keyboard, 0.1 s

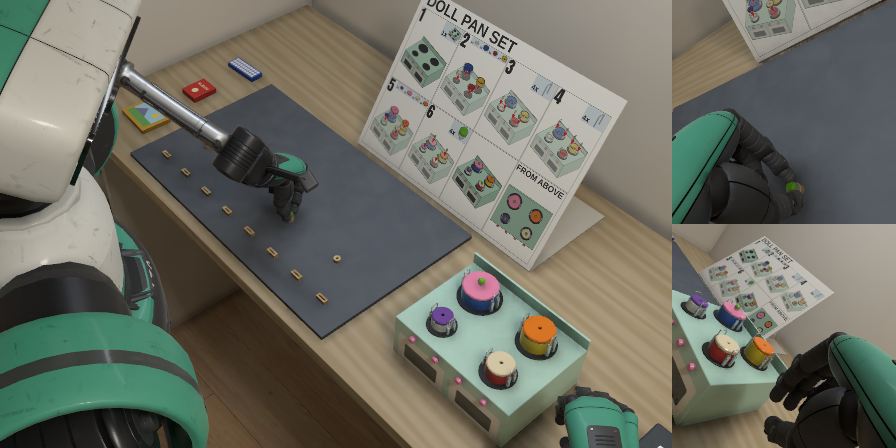R 273 892 536, 4 86 50, 7 -50 86, 12, tips 15 33 124, 21 60 125, 4 61 125, -12 61 122, -28 63 109. L -73 1000 1011, 1 100 -1, -46 0 -89, 0, tips 15 -35 125, 16 -57 126, 7 -44 69, -10 -40 62, -21 -40 56. Base. Camera 1029, 0 71 70, 100 0 0

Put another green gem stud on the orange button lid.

L> r2 x1
